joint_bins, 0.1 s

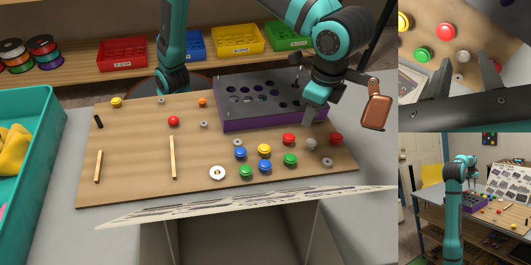R joints -10 12 89 0 80 -15, 762 130 111, -1 0 -100, -42 91 0, 37. Camera 1074 -308 610, -61 25 -75, 45 89 -6

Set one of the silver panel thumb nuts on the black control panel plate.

129 134 122 128 128 97 86
